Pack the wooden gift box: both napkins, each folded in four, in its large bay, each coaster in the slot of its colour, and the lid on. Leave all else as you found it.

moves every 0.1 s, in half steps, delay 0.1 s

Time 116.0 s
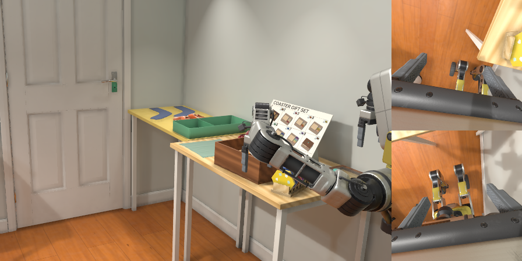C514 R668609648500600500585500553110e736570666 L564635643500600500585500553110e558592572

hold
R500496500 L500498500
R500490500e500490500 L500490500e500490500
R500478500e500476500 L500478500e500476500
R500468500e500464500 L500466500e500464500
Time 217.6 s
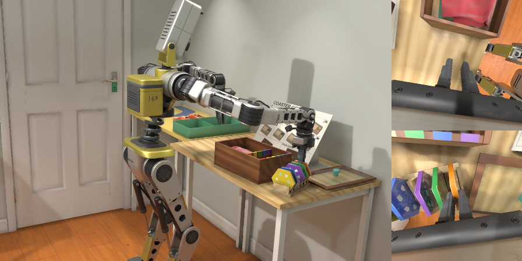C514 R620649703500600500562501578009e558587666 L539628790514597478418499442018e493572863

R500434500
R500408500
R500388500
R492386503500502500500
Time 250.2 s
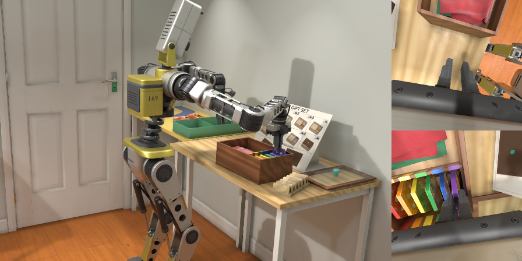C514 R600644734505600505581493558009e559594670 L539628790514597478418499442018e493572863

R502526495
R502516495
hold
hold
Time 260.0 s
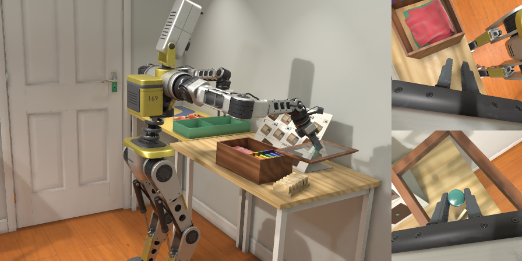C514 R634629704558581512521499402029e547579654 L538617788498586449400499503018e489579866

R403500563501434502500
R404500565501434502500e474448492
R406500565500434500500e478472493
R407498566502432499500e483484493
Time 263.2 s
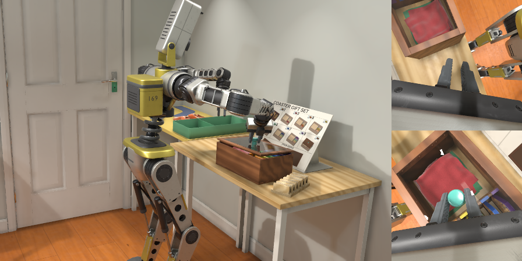C514 R574637744491584554599503510029e545575653 L538617787498586449400499503018e489579866

R501508502508500497500
R501506502505500496500
R501506502
R500506500502500499500
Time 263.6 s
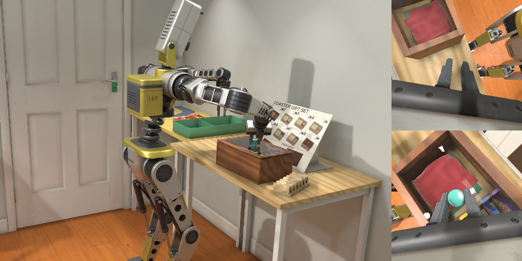C514 R574639744494582557599501510029e544573652 L538617788498586449400499503018e489579866

R500506500
hold
hold
R500498500
hold
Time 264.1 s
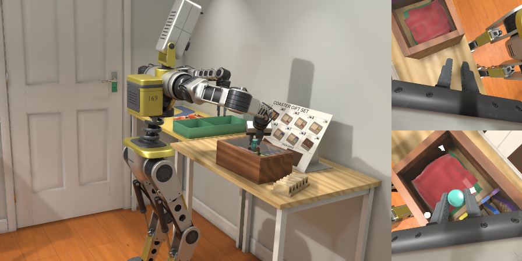C514 R574639744494581558599501510029e544573652 L538617788498586449400499503018e489579866

hold
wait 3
R500500500500500500515
hold
hold
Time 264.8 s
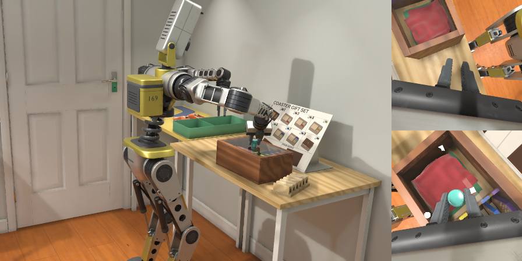C514 R574639744494581558599501510044e544573652 L538617788498586449400499503018e489579866

hold
R500502500500500500506
hold
R500500500
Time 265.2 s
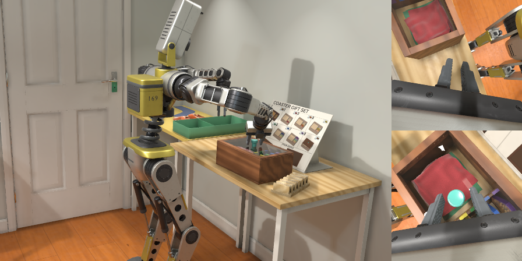C514 R574639744494581558599501510050e544573652 L538617788498586449400499503018e489579866

R501484496
R499464492
R500440487
R500422483
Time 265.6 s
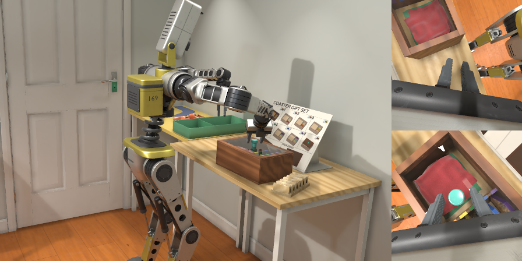C514 R574635743494581558599500510050e543571651 L538617788498586449400499503018e489579866

R504404480
R503396478
R502410480
R501434485
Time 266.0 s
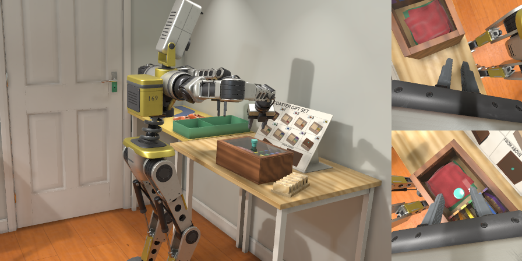C514 R574613738494582558600500510050e535560648 L538617788498586449400499503018e489579866

R501464491
hold
hold
hold
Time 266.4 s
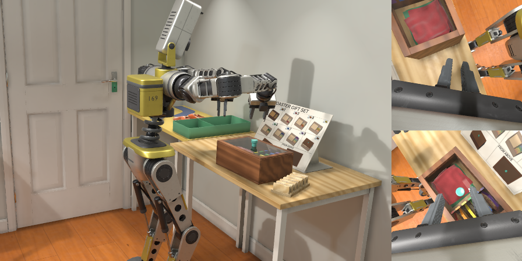C514 R574607737494581558599500510050e534559648 L538617788498586449400499503018e489579866

hold
hold
hold
hold
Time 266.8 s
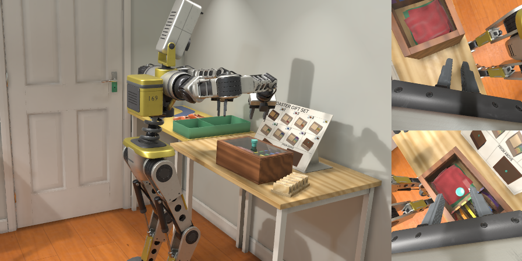C514 R575607737494581558599501510050e534559648 L538617788498586449400499503018e489579866

hold
hold
hold
hold
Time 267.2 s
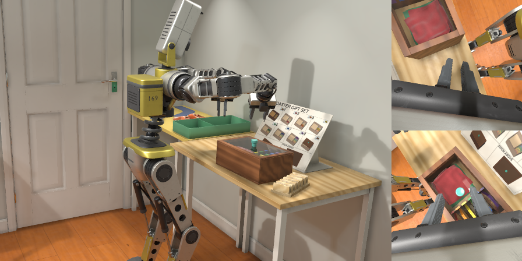C514 R575607737494581558599501510050e534559648 L538617788498586449400499503018e489579866

done
